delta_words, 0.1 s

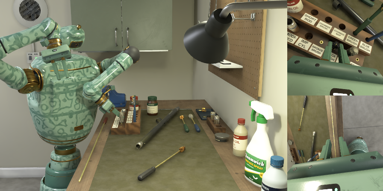R -338 175 1267, 27 93 -25, -96 24 -13, 24. L -124 430 1555, 70 69 18, 26 -1 -97, 19. Base. Camera 1397, 0 20 98, 100 1 0

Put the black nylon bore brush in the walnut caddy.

R right 0 L right 2 close 19 B500500500
